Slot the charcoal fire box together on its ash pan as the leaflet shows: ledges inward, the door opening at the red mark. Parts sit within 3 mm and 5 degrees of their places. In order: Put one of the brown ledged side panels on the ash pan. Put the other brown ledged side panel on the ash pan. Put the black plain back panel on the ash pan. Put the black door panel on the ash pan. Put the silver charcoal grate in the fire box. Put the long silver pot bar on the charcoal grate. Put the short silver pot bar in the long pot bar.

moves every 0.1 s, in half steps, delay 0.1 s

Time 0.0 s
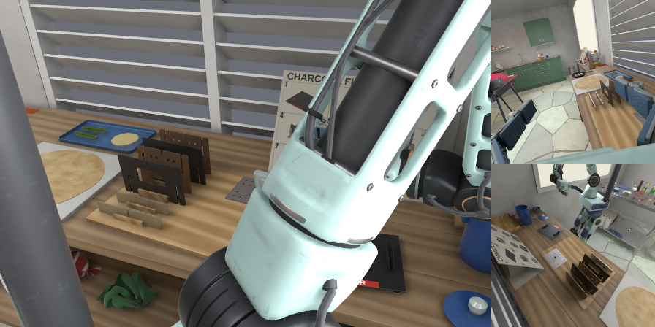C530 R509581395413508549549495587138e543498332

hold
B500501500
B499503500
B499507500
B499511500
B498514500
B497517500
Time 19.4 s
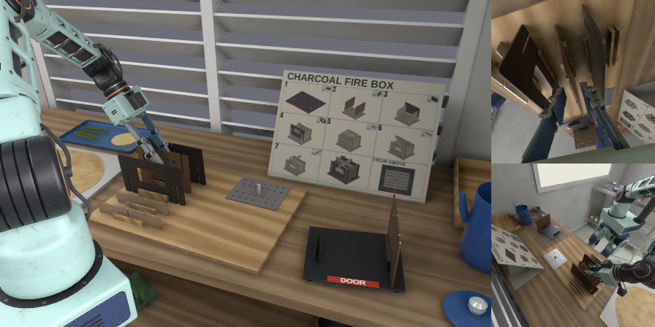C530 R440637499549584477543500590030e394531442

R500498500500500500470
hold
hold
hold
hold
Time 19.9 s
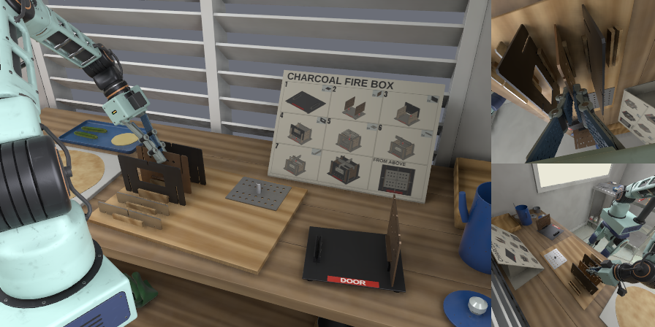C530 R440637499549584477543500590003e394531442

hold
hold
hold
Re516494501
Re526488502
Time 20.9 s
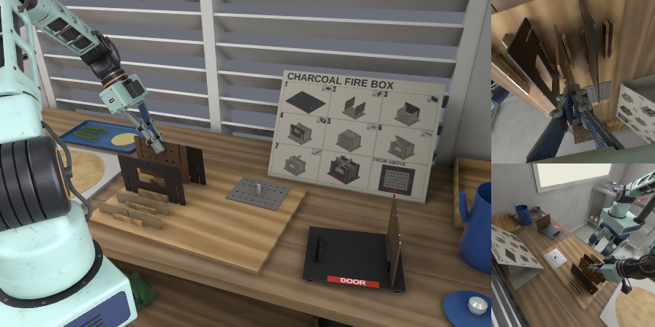C530 R440624498549584477542500591003e399523438

R502392498
R510394493500496498500
R517398487500490498500
R532414474500482500500
R552436461498472500500
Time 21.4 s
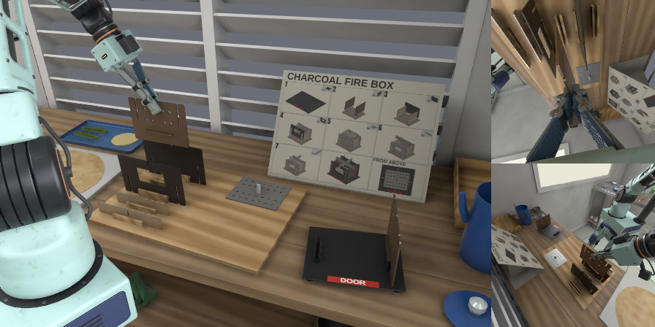C530 R446596494551584483533499595003e402508426

R563470454498468500500
R563500454500466500500
R563516452500464498500
R563518452498466498500
R563518452498466500500
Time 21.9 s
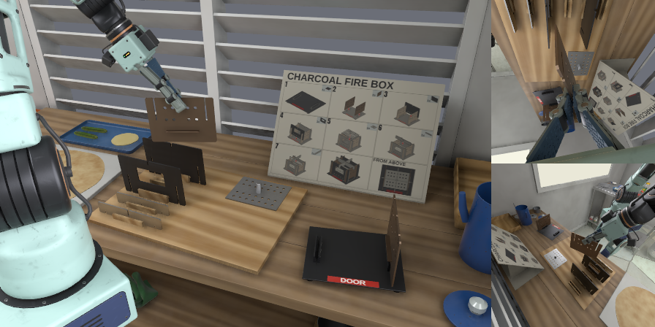C530 R463597482555583500500500600003e410494409

R565518452500466500500
R565518450500464500500
R563518450498464502500e547478447
R563520452498466502500e547482453
R563520452498466502500e539486458
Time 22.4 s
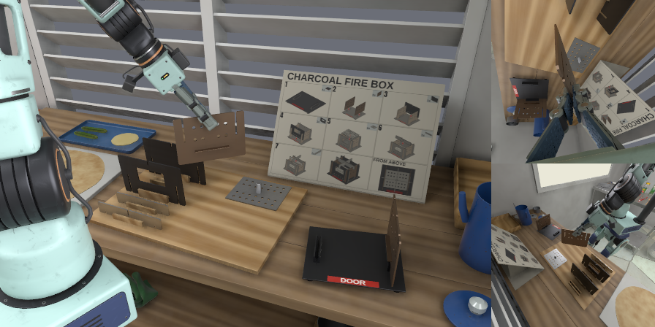C530 R479603470552584517469500595003e422487394

R561518450496464502500
R559518450494466504500
R555518455494470506500
R548514461494474506500
R544512465494474506500
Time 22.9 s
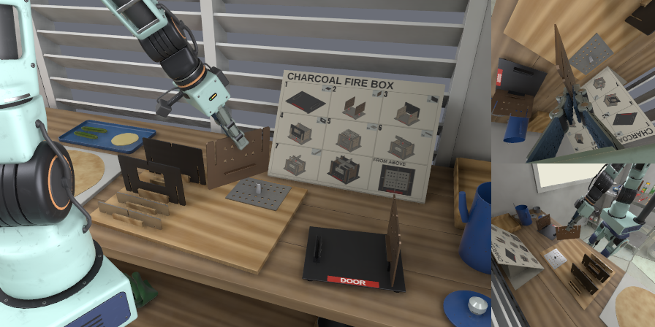C530 R495608457540587528442500582003e430485387

R542512467496474504500
R542510469496476504500
R540510468496476504500
R542510467498476502500
R544512465500476500500e541506487
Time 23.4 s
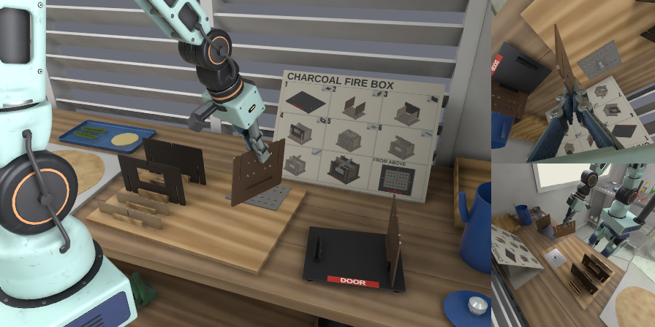C530 R507612448529589534424500565003e441486383

R546512465502474500500e543508487
R548514463504470500500e551512483
R554514459504470498500e558514472
R557516456506468496500e568518462
R559516454510466495500e573524451
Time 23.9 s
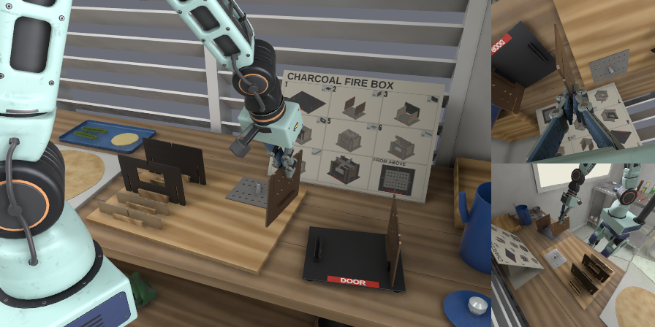C530 R520617439520588543410499544003e456489377

R559520454512468493500
R555526457510470493500
R538530470506478496500
R521530483504488498500
R506520492502494498500
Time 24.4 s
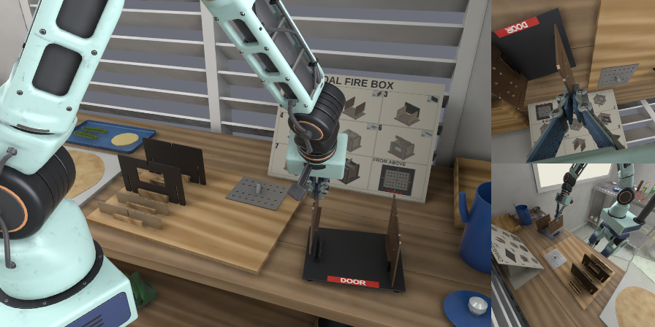C530 R532624430512584554402499522003e474498366

R500508496
hold
hold
R502512500498502498500
R504524502
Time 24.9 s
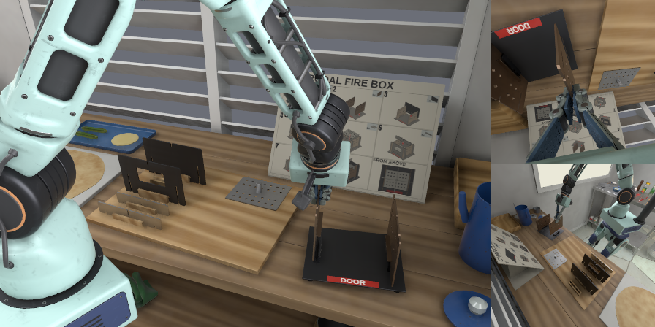C530 R532627429512584553402501522003e476499365

R504526502
R504520500500500498500
R500516498
R498516500
R500516500
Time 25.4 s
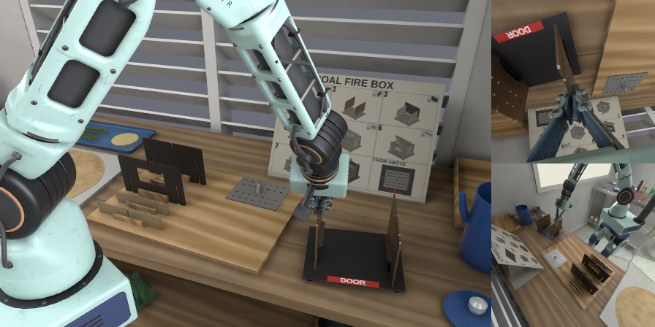C530 R533633430513584553402502522003e481503364

R500516500
R500516498
R500514498
R500508498
hold
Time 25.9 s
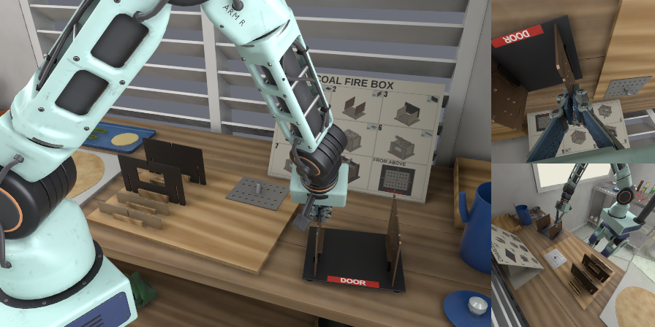C530 R533637430513584553402502522003e484506362

hold
R500498500
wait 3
R500500500500500500524
hold
hold
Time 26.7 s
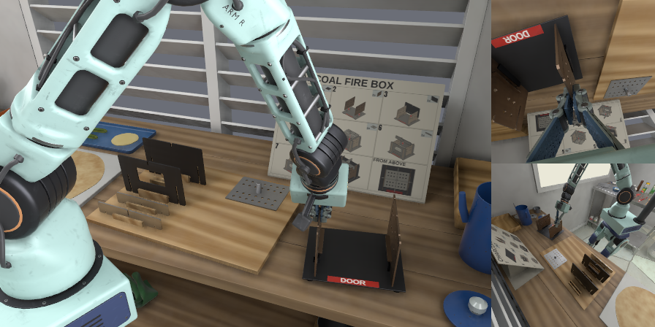C530 R533637430513584553402502522006e484506362

hold
hold
hold
R500492500
R498472500
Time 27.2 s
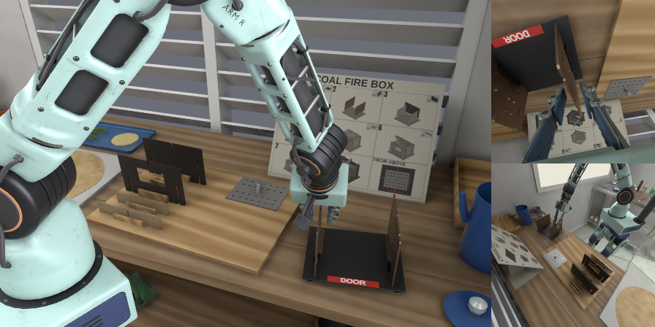C530 R533636430513584553402502522030e484505362

R494450504500498500500
R483432515500492500500
R466434534500484502500
R443462556500474502500
R428490570500466502500
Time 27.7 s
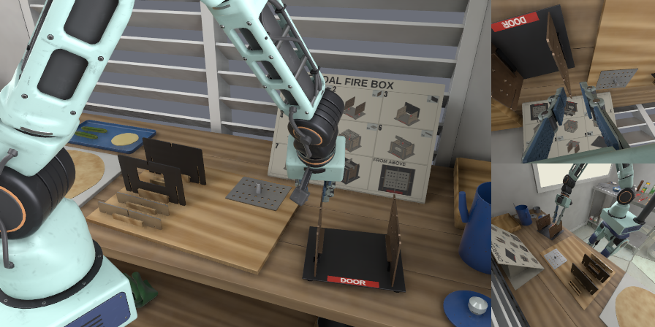C530 R528622435509584554401501514030e472497369

R422504573500462502500
R424504571500462500500
R424502571502462500500
R426502571502462502500
R428504568502462502500
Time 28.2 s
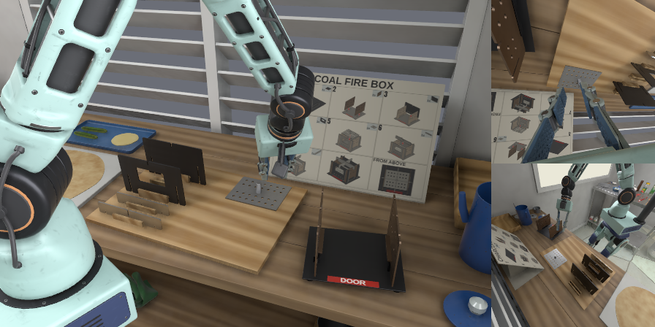C530 R507623454489584554402501479030e474499376

R428502568500464502500
R428502568500464502500e507514550
R428502570502464502500e507516552
R428504568502464502500
R428502566502464500500
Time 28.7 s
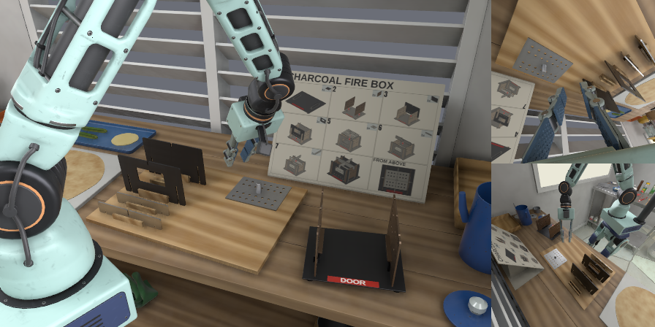C530 R487624473470583547415499447030e477503390

R428502566502464500500
R426502571502462502500
R426502571500464502500
R426504569500466502500
R428502566502466500500
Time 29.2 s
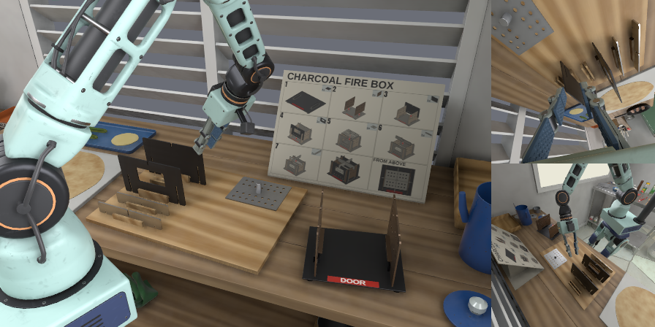C530 R467624492455583534439499421030e477511406

R438502560502470500500
R455502545502478500500
R474502526502488502500
R489500511
hold
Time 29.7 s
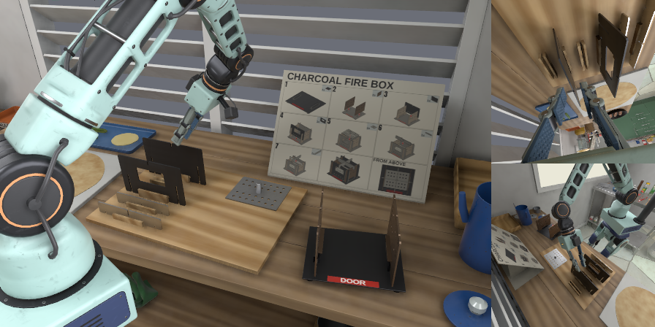C530 R455625504448582524457499410030e476517416

hold
hold
R495514512500500498500
R487530523
R477540523
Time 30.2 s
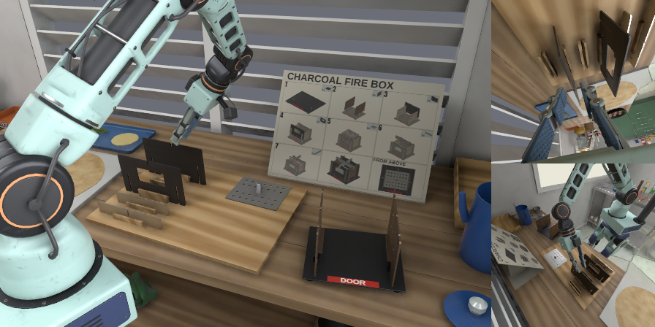C530 R453628507448582525457500410030e476520419

R475542518502500500500
R477538511
R483530509
R490516505
hold
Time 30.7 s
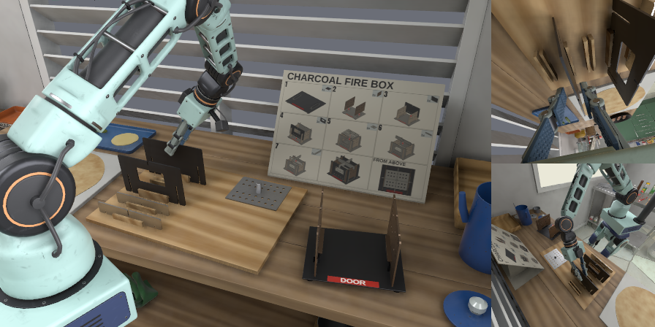C530 R448636510448582525457500410030e476525424

hold
R500500500500500500470
hold
hold
hold
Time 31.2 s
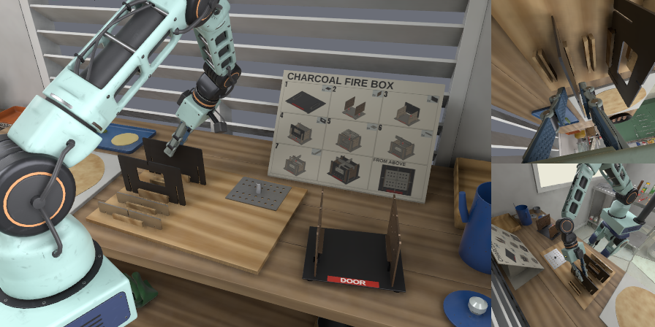C530 R448637510448582525457500410015e476525424

hold
hold
R500496500
R500476500
R502448500
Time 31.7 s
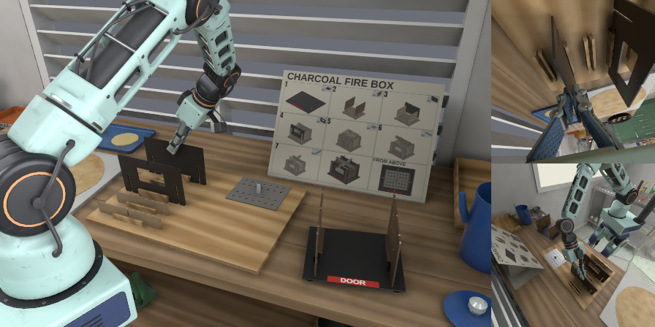C530 R448636510448582525457500410003e476524423

R508418496500506498500e474446472
R517408489500514500500e471436460
R531430478500524500500
R544462473500532502500
R548482471500536502500
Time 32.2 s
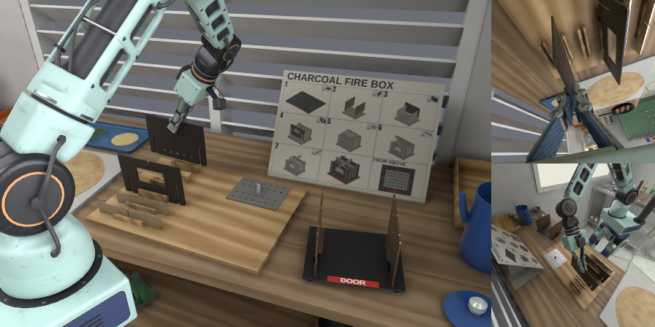C530 R453618506453583532444501417003e471510412

R548486471500538500500
R546486469500536500500
R546488469500536500500
R548488471500536500500
R548486471498536500500
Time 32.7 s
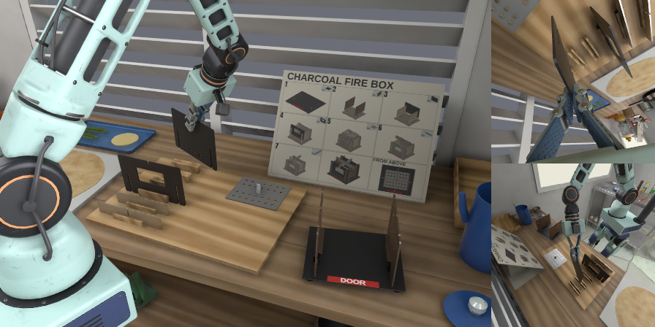C530 R466615499467582547419501441003e468501400

R548486469498536500500
R548488469500536500500
R548488469500538500500
R548486469500538500500
R546486471500536500500
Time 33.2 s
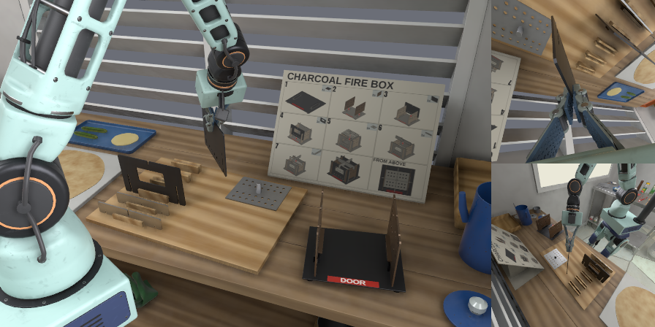C530 R479612490485582555404500473003e463495392

R546488471500536500500
R548488469498538500500
R548486467498538500500
R548486469498536500500
R548488469496536502500
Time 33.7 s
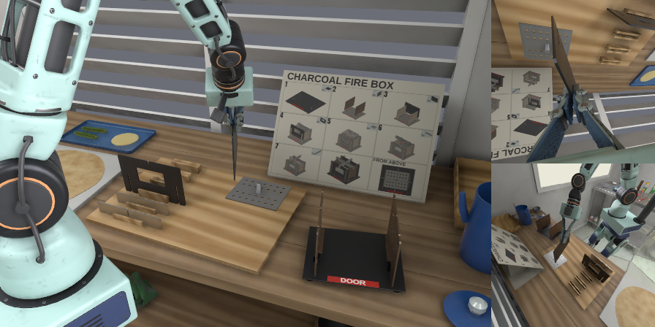C530 R492610482505583556400500508003e455491388

R546488469496536502500
R546486469496538500500
R548486469496538500500
R548486469496538500500
R546488469496538500500
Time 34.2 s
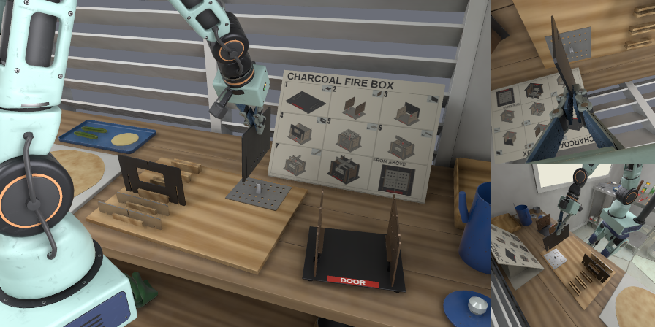C530 R507607473523585547411499545003e447489390

R546486469498538498500
R548486469500536498500
R548486467502536496500
R548488467502538496500
R544488469502538496500
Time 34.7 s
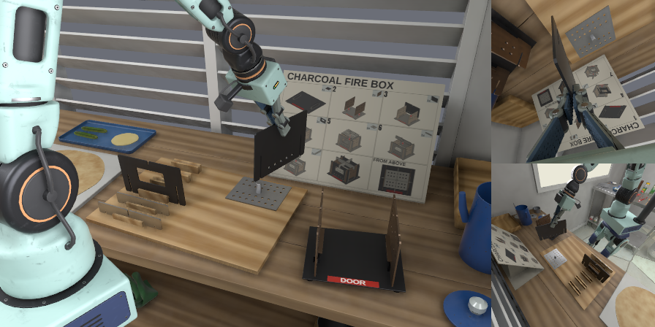C530 R518604465538585537429501570003e440489395

R546488469502538496500e468510540
R548488467502538496500
R548486469504538496500
R546488469502538496500
R546486469502536496500
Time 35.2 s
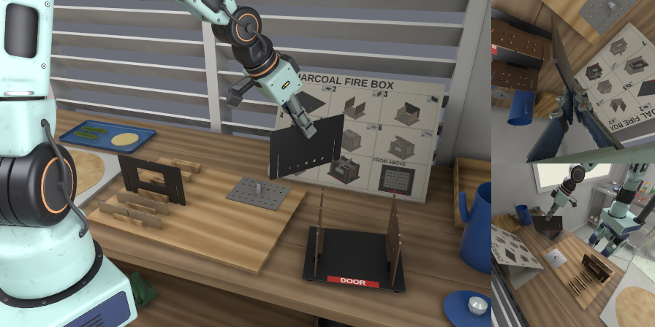C530 R531601457551583523458500591003e434492406

R546486469502536496500
R546486467502538496500
R546488467500538498500
R544488469500538498500
R546488469500538498500
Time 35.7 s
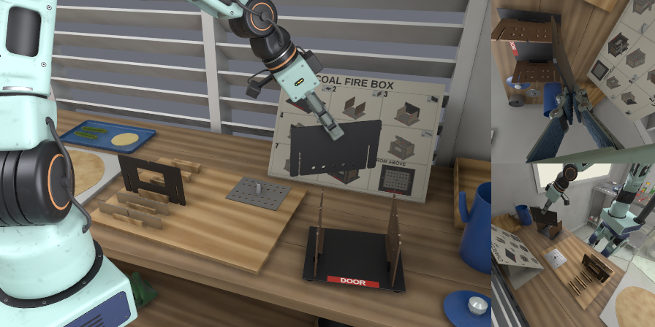C530 R544598448557582504492500600003e432500420

R542492471500534498500
R538500472500532498500
R529512478500524498500
R515522489500512498500
R506514496
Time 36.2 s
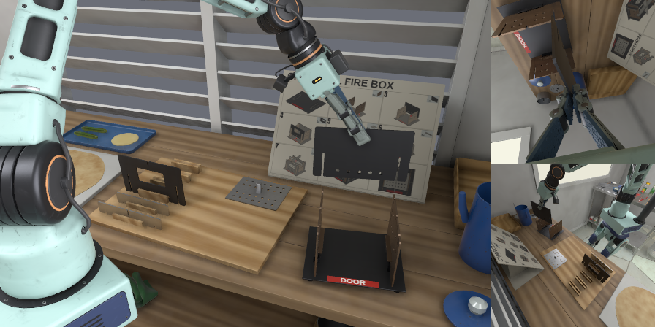C530 R554600442556582488520500598003e436509430

hold
R498496500500500500500
hold
R498500500
R496512498
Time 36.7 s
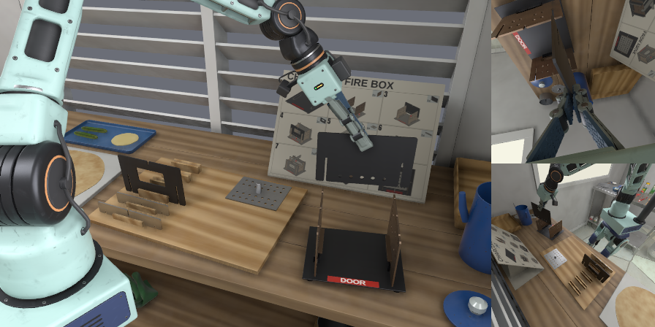C530 R554601441557582488521500598003e436509431

R494524498498502500500
R496528498
R496524500
R498520498
R498522500
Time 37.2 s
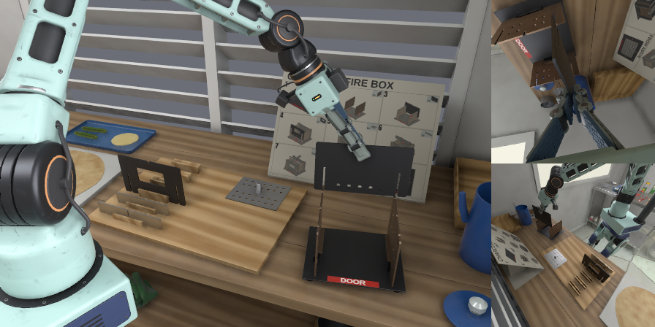C530 R553608441556582486522501597003e437512433

R498530500
R498540500
R500544500
R500540500
R498530500
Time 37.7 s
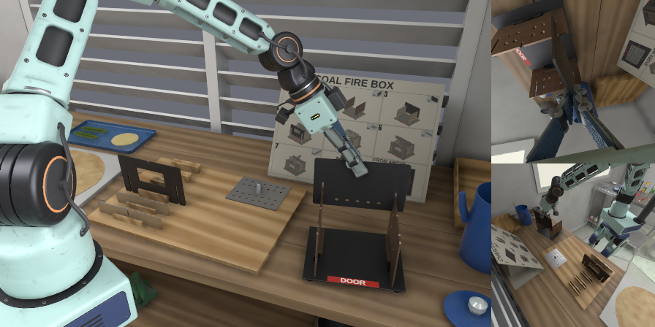C530 R554618441556581486522501597003e440517437

R498522500
R498520500
R498526500
R498536500
R500540500
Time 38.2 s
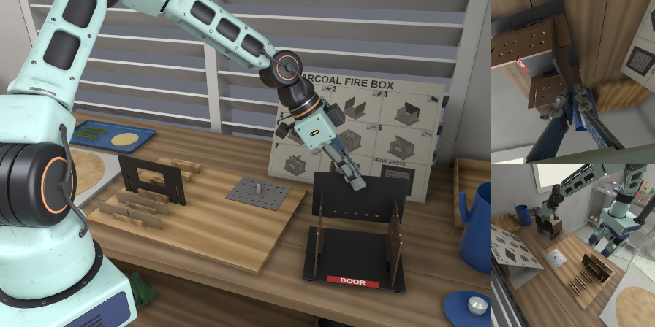C530 R553626441556582486522501598003e442521439

R498540500
R498534500
R498526500
R500518500
R500508500
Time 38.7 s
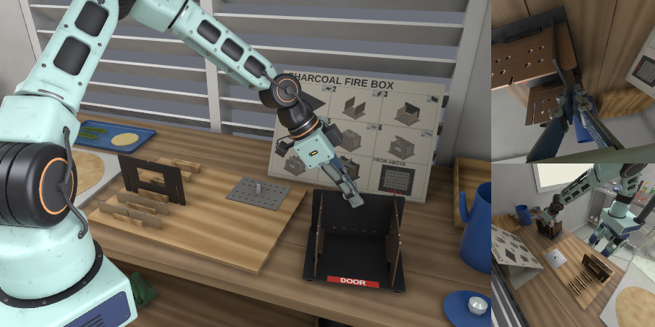C530 R553636441556582486522501598003e445526442

hold
hold
R500498500
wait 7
R500500500500500500524
hold
hold
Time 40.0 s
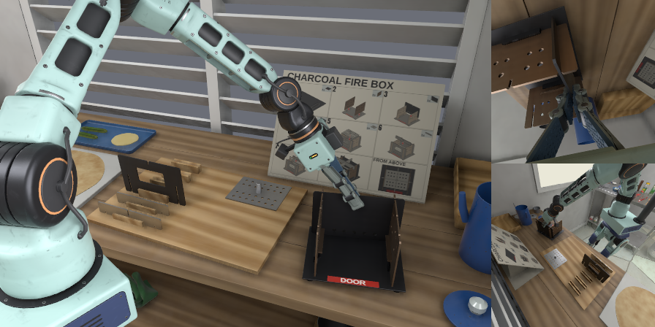C530 R554637441556581487522501598010e445526442

hold
hold
hold
R500496500
R500476500
